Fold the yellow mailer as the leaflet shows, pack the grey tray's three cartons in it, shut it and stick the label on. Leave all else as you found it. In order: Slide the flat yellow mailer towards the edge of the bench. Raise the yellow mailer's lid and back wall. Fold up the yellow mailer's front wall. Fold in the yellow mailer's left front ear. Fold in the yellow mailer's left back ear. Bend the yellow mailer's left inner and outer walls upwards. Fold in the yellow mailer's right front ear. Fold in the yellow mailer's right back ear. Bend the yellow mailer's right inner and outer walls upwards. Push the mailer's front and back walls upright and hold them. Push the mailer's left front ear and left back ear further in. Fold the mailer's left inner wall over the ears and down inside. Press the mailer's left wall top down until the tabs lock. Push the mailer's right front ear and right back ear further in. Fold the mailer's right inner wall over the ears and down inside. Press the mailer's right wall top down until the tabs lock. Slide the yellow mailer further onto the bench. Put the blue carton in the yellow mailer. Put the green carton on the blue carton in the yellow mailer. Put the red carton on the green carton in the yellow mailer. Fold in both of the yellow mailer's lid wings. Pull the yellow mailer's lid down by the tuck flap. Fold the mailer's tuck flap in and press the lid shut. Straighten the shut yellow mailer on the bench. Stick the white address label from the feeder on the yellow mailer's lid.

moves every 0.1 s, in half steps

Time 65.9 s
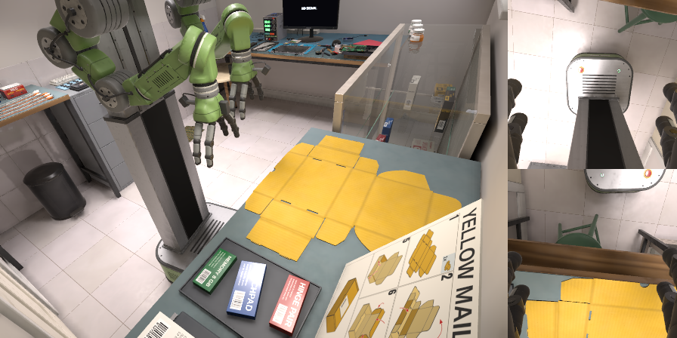C537 R466599411500600500541500591126t518426647i518574647m482574647r482426647e400565438 L485598469500600499459500409126t518574647i518426647m482426647r482574647e444564528

R498500501 L498500501
hold
L504500502500500497500
L512502506504500495500
L520502510504500492500
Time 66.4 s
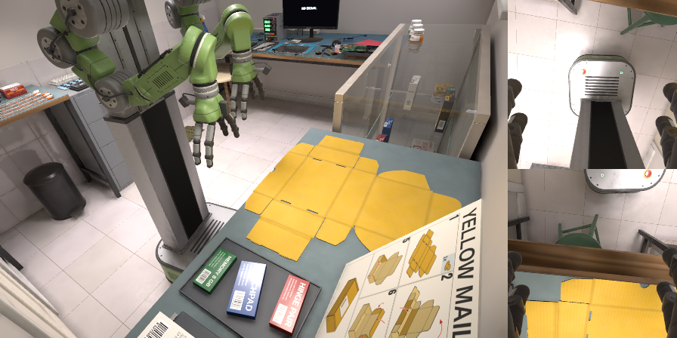C537 R466600411500600500541500591126t518426647i518574647m482574647r482426647e400565438 L487599470502600501459502409126t518574647i518426647m482426647r482574647e445564528

L527502512506498488500
L535504516508498484500
L543504520508500481500e498504501
L550502522510500477500e497502502
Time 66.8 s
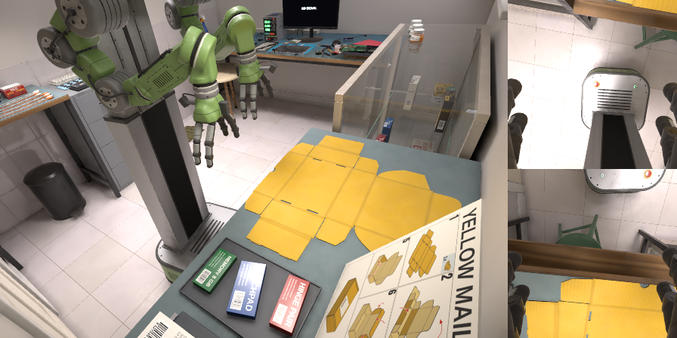C537 R466600411500600500541500591126t518426647i518574647m482574647r482426647e400565438 L496599474514599506460512409126t518574647i518426647m482426647r482574647e445565528

L557498525512498473500e498502501
L565494526511498469500e500504500
L572490528512500466500e498506501
L575486528515500463500e500506500
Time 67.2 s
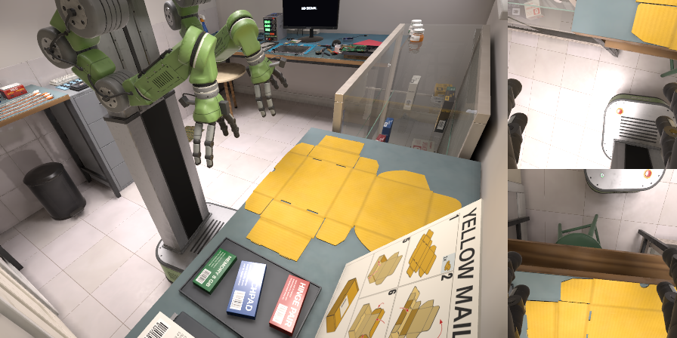C537 R466600411500600500541500591126t518426647i518574647m482574647r482426647e400565438 L511598479536592515465528411126t518574647i518426647m482426647r482574647e445565528

L579478528515502461500e500504500
L585470526516502458500e500506500
L587462524515504453500e500508500
L587454519515506451500e500510500
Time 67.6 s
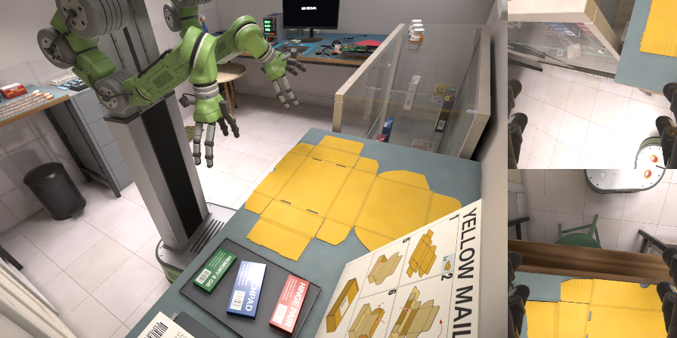C537 R466600411500600500541500591126t518426647i518574647m482574647r482426647e400565438 L530591485562575524475548416126t518574647i518426647m482426647r482574647e445566527

L584446514515510451500
R500498500 L582438505515512448500e500510500
L578430496516514445500e498506501
L570424487517518447500
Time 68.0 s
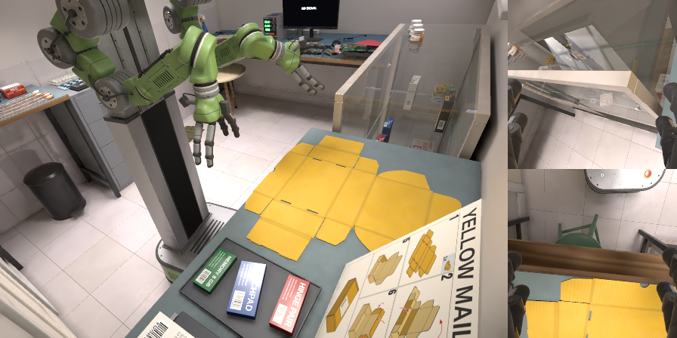C537 R466600411500600500541500591126t518426647i518574647m482574647r482426647e400565438 L548577485586544525489564424126t518574647i518426647m482426647r482574647e445568527

L563422477515524448500
L553420464515528448500e498510501
L542424453517532449500e498506501
L529426440518536451500e498508501
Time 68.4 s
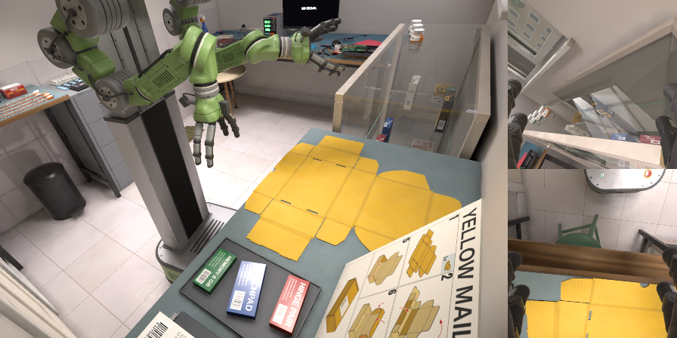C537 R466600410500600500541500591126t518426647i518574647m482574647r482426647e400565438 L559560477599509509499575433126t518574647i518426647m482426647r482574647e446570526

Re500498500 L518436428519540453500e500514500
L507446417520544457500
L494460409522548463500
L481474403523550467500e500508500
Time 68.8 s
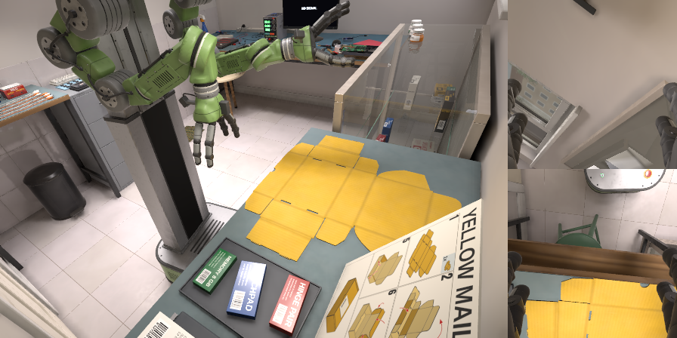C537 R466600410500600500541500591126t518426647i518574647m482574647r482426647e400564438 L560549458595481477503583445126t518574647i518426647m482426647r482574647e446573526

L469494400525552471500e500506500
L459512398529556478500
L450534402532556483500
L444552410533556487500
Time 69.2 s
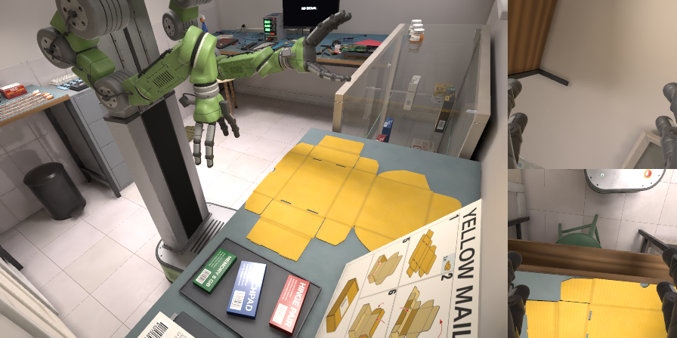C537 R466599410500600500541500591126t518426647i518574647m482574647r482426647e400564438 L551553435576477439499593463126t518574647i518426647m482426647r482574647e447575525

L437572417535556493500e503510498
Re500498500 L431588429540556500500e503508498
L430598445544554502500
L431602459545550503500
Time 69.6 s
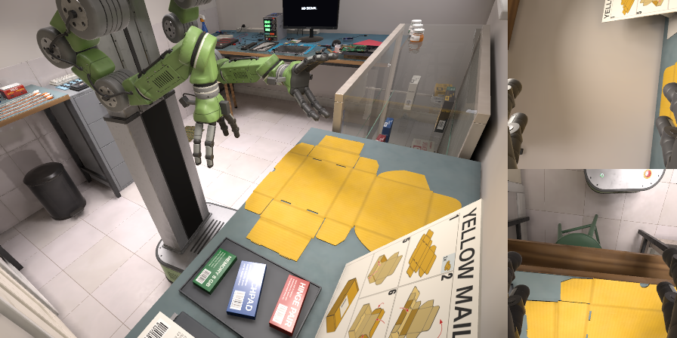C537 R466600411500600500541500591126t518426647i518574647m482574647r482426647e400564438 L536572420546499411491599494126t518574647i518426647m482426647r482574647e447577525

L435592471547546502500
L445576481548544496500
L460554490549542488500
L477538500549538482500
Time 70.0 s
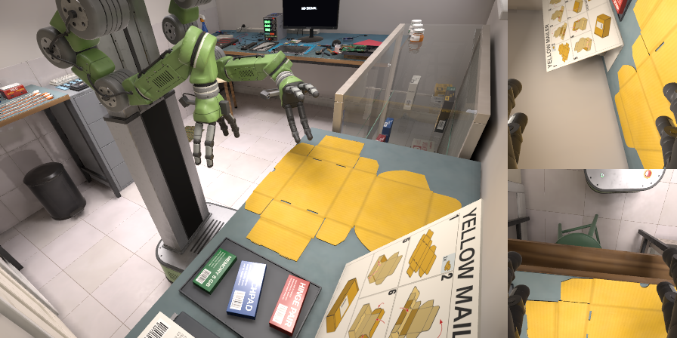C537 R466600411500600500541500591126t518426647i518574647m482574647r482426647e400564438 L525588417519529406499595530126t518574647i518426647m482426647r482574647e451574522

L490528510551534481500
L501522524550530480500
L510518536550524480500
L517516545549520482500
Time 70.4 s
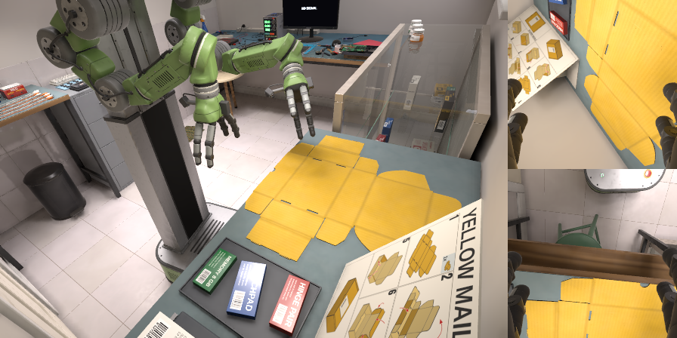C537 R466600410500600500541500591126t518426647i518574647m482574647r482426647e400564438 L526594422508559420521577560126t518574647i518426647m482426647r482574647e458569517

L521512554548518484500
L526508561546514485500
L531502564545510483500
L534496567543508484500
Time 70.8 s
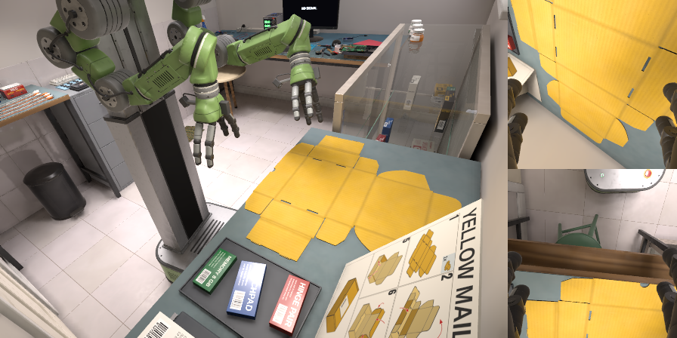C537 R466600410500600500541500591126t518426647i518574647m482574647r482426647e400564438 L533596436510581443536551578126t518574647i518426647m482426647r482574647e464564514

L532492568542506486500
L530486565539504488500
L530484563534502489500
L528482559533500490500
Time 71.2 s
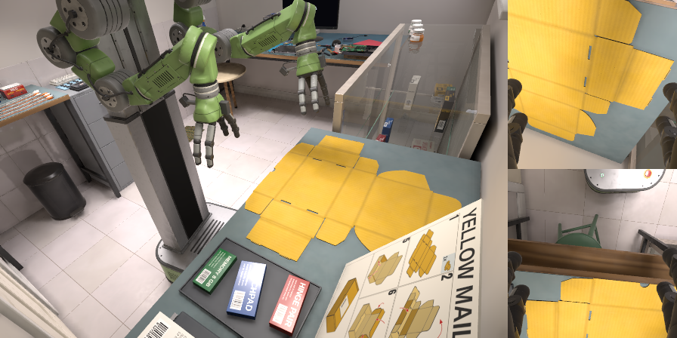C537 R466600410500600500541500591126t518426647i518574647m482574647r482426647e400564438 L540594451516593466541525588126t518574647i518426647m482426647r482574647e467559512

L524480555528500491500
L520480550526500491500
L517480542522500493500
L514482535518498494500
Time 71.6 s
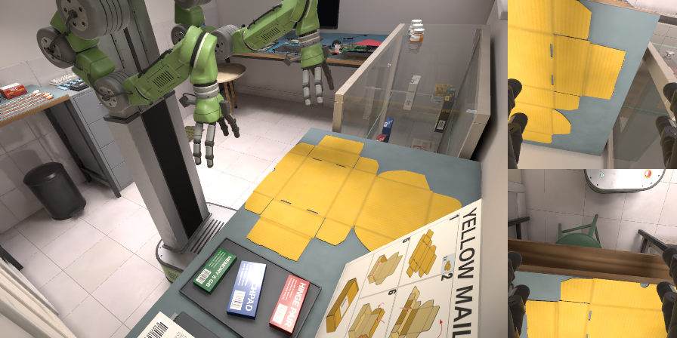C537 R466600410500600500541500591126t518426647i518574647m482574647r482426647e400564438 L545590461521596483542507591126t518574647i518426647m482426647r482574647e470556511

L512484529514498495500
L507488522510500497500
L503492513507500500500
L500496507
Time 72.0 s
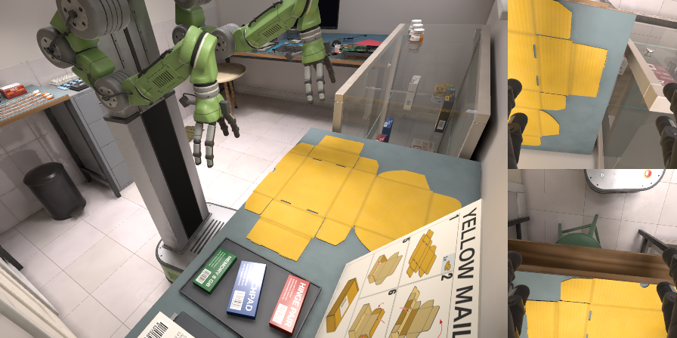C537 R466600410500600500541500591126t518426647i518574647m482574647r482426647e400564438 L546588465523597489541500591126t518574647i518426647m482426647r482574647e471555510

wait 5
L496498501
hold
hold
hold
hold
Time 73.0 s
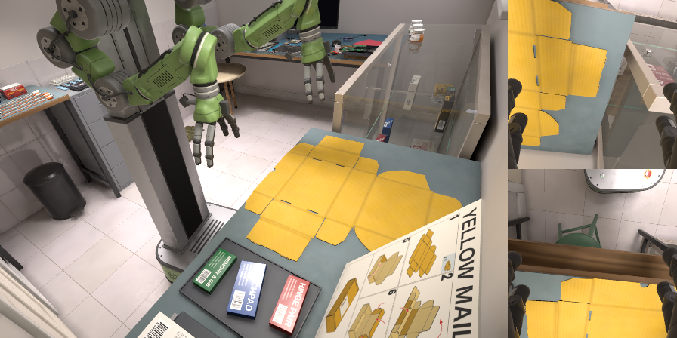C537 R466600410500600500541500591126t518426647i518574647m482574647r482426647e400564438 L546588465523597489541500591126t518574647i518426647m482426647r482574647e471555510

R498500497497498500500
R496502491496496501500
R493502485491492502500
R493504478488490504500
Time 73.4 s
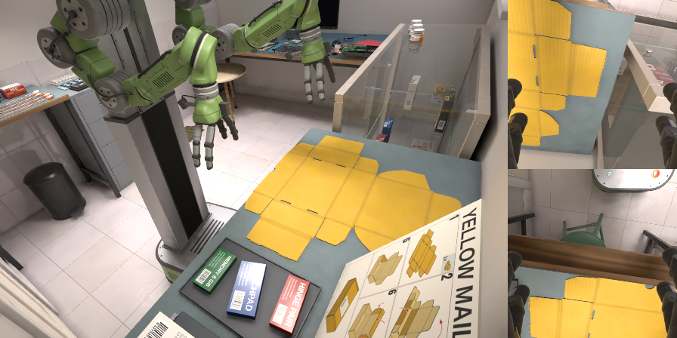C537 R466600408499600495538505593126t518426647i518574647m482574647r482426647e399564438 L546588465523597489541500591126t518574647i518426647m482426647r482574647e471555510

R493504470484486505500
R494504462481482505500
R494502456478480507500
R492500450475478507500e498500501
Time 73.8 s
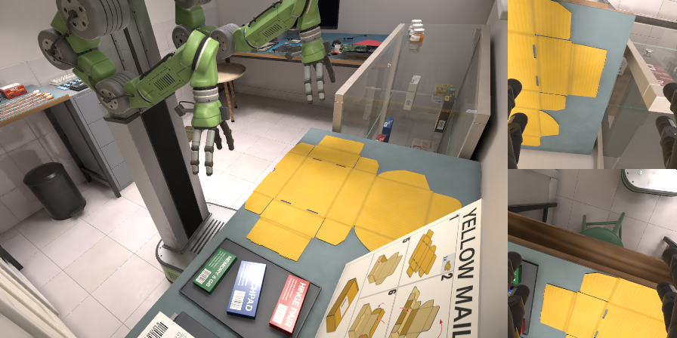C537 R465601399496598481524520595126t518426647i518574647m482574647r482426647e400566438 L546588465523597489541500591126t518574647i518426647m482426647r482574647e471555510

R493498445472474509500e496500501
R495496441469470512500e497504500
R500492437465466514500e497506500
R505484434463464514500e497504500
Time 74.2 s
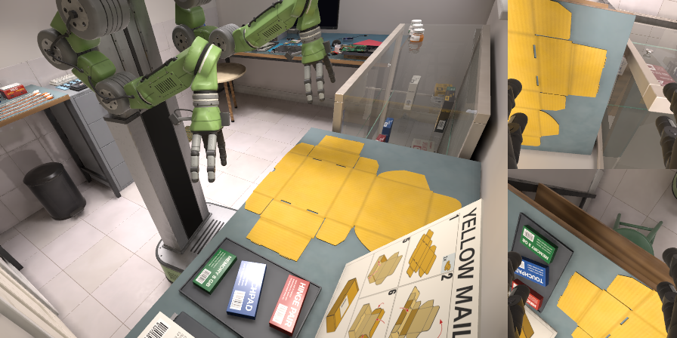C537 R464600385495591458500542591126t518426647i518574647m482574647r482426647e399566438 L546588465523597489541500591126t518574647i518426647m482426647r482574647e471555510

R509478430459462516500e496504501
R515472431456460518500e496504501
R523464432455456520500
R531458436451454522500
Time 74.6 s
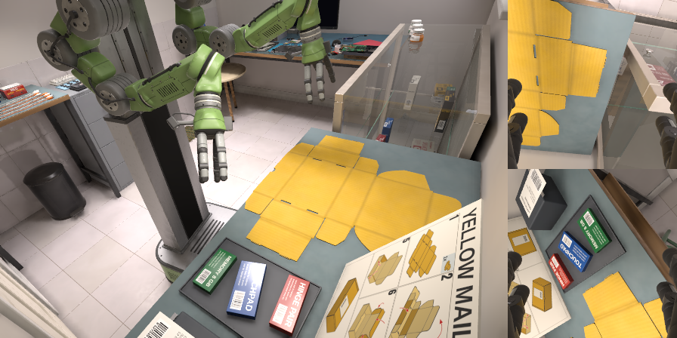C537 R469593369500573431467565569126t518426647i518574647m482574647r482426647e399567438 L546588465523597489541500591126t518574647i518426647m482426647r482574647e471555510

R538452441451452525500
R547446449448450527500e494506502
R555440460446448529500e491502502
R566438475445446530500e491504502
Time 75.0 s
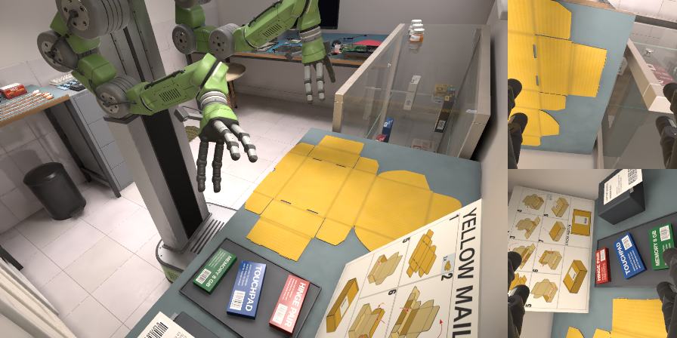C537 R480580358517545412435572524126t518426647i518574647m482574647r482426647e398568438 L546588465523597489541500591126t518574647i518426647m482426647r482574647e471555510

R574436488440446531500e493508500
R581436504439446532500
R586438520436444534500
R589442538434444535500
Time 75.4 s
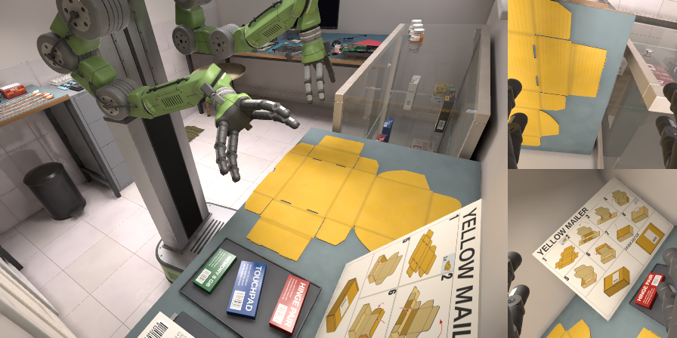C537 R499567359545512412421551466126t518426647i518574647m482574647r482426647e397570438 L546588465523597489541500591126t518574647i518426647m482426647r482574647e471555510

R588446556430444536500
R586450570424446538500
R580456582418448540500
R573464592412450542500e498514501 Le498500501
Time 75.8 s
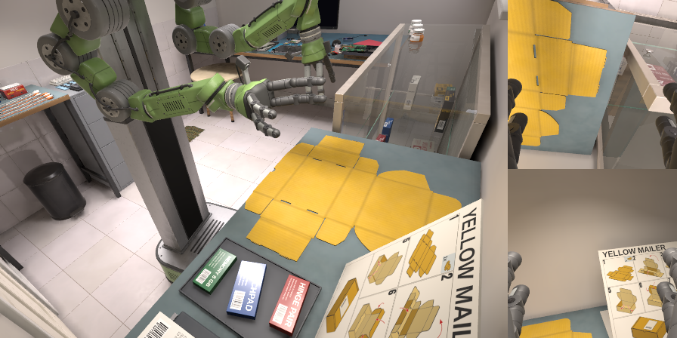C537 R518556375575487436435496424126t518426647i518574647m482574647r482426647e397571438 L546588465523597489541500591126t518574647i518426647m482426647r482574647e471555510

R565474599406454542500
R559482603401456538500
R556496606400456537500
R550510605403458534500e521512494
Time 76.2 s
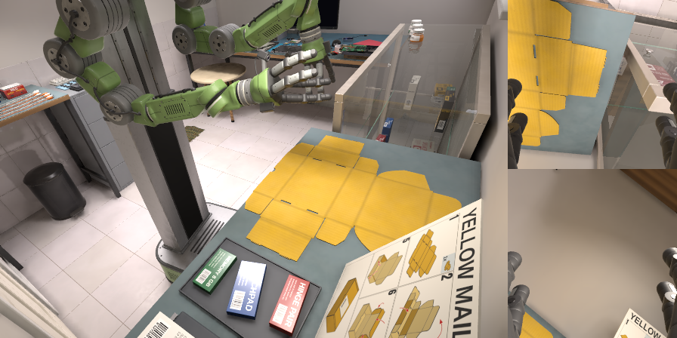C537 R531553398595479476468429437126t518426647i518574647m482574647r482426647e398575438 L546588465523597489541500591126t518574647i518426647m482426647r482574647e471555510

R544524600406458532500
R536534593413456531500
R529546581420456531500
R521556567427458533500
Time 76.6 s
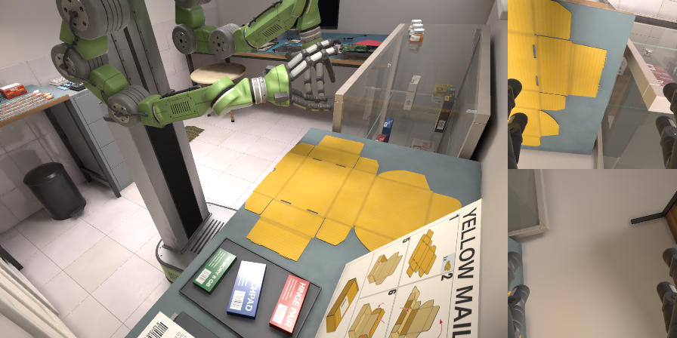C537 R539563417599498514500401487126t518426647i518574647m482574647r482426647e404576436 L546588465523597489541500591126t518574647i518426647m482426647r482574647e471555510

R513564553431460535500e542496483
R502568536435462537500e544496482
R493570518439466539500e544494482
R486568501442470539500e541488484
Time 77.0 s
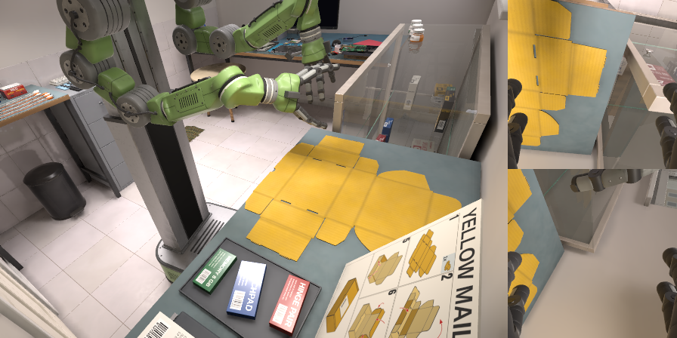C537 R539579424588535531523410536126t518426647i518574647m482574647r482426647e413575432 L546588465523597489541500591126t518574647i518426647m482426647r482574647e471556510

R476568485445472540500e539488485
R471560472448474540500e539488482
R464554460452478539500e538488484
R460544450455482540500e536486485
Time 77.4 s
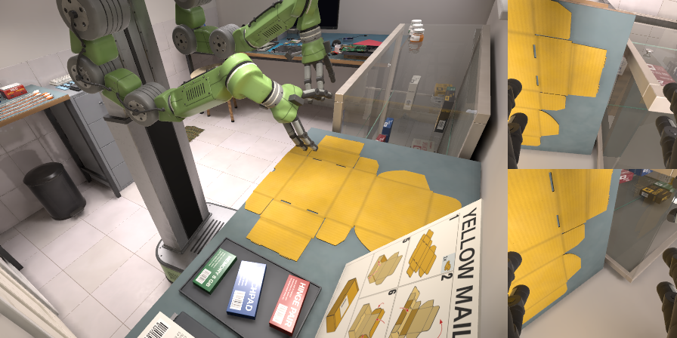C537 R532592417568568526535438570126t518426647i518574647m482574647r482426647e420573429 L546588465523597489541500591126t518574647i518426647m482426647r482574647e471555510

R457534444456484538500e533486487
R456522443460486536500e532484486
R456510443466490534500e530486487
R457500444469492532500
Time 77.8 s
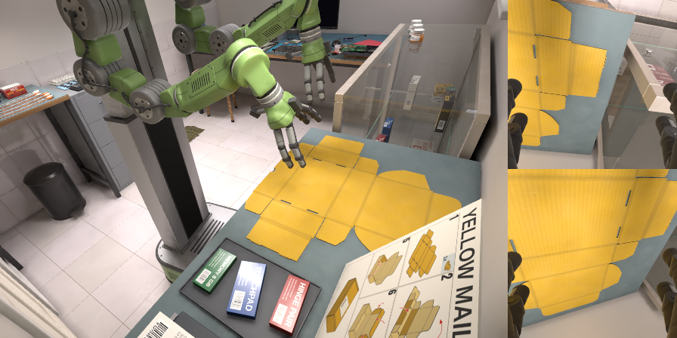C537 R522597404547588509540470586126t518426647i518574647m482574647r482426647e426570427 L546588465523597489541500591126t518574647i518426647m482426647r482574647e471555510

R461490449473494528500
R465484454478496524500
R468478459483498521500e520484490
R473476465487500515500e520488490
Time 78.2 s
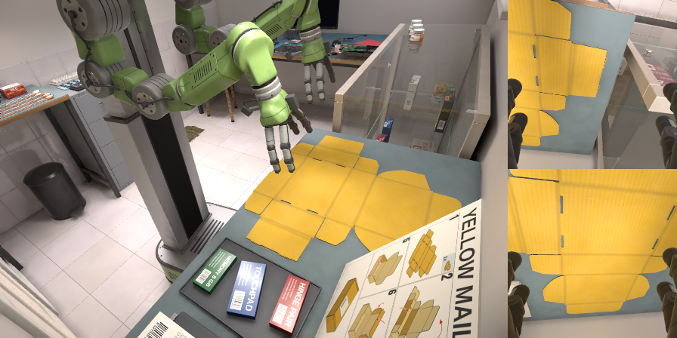C537 R515594393532595496541490591126t518426647i518574647m482574647r482426647e430566424 L546588465523597489541500591126t518574647i518426647m482426647r482574647e471555510

R480474470490500513500e518488491
R482476476491500512500e516488491
R485478481492500509500e512490493
R489482486495500506500e509492496
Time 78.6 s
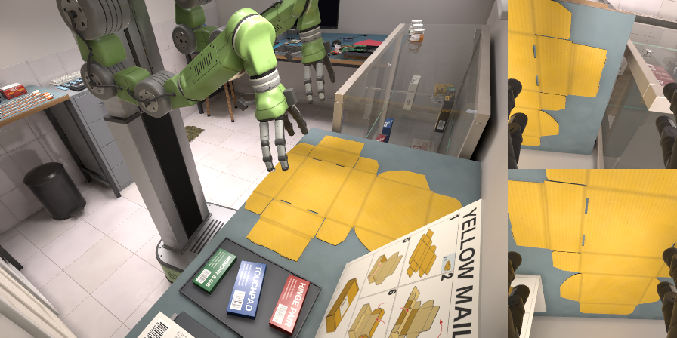C537 R512589388525596491541498591126t518426647i518574647m482574647r482426647e433564423 L546588465523597489541500591126t518574647i518426647m482426647r482574647e471555510

R490486490497500502500
R494492495498500501500
R496496498498500501500
hold
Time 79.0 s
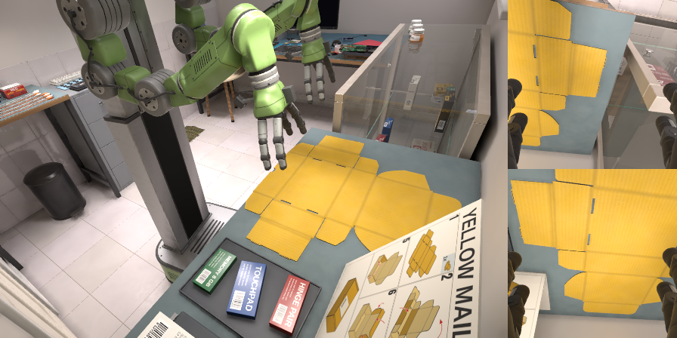C537 R511588386524597489541500591126t518426647i518574647m482574647r482426647e434563422 L546588465523597489541500591126t518574647i518426647m482426647r482574647e471555510

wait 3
R497498502
hold
R497498502
hold
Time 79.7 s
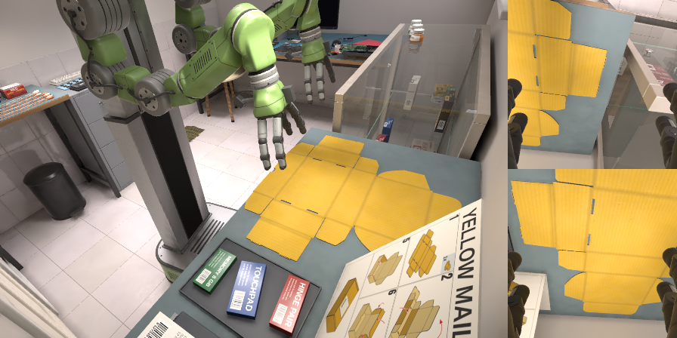C537 R511588387524597489541500591126t518426647i518574647m482574647r482426647e433562422 L546588465523597489541500591126t518574647i518426647m482426647r482574647e471555510

hold
Rt500502500i500499500m500499500r500501500 Lt500498500i500502500m500502500r500498500
Rt500507500i500493500m500493500r500507500 Lt500493500i500507500m500507500r500493500
Rt500512500i500488500m500488500r500512500 Lt500488500i500512500m500512500r500488500
Rt500511500i500489500m500489500r500511500 Lt500489500i500511500m500511500r500489500
Rt500509500i500489500m500489500r500511500 Lt500491500i500511500m500511500r500489500
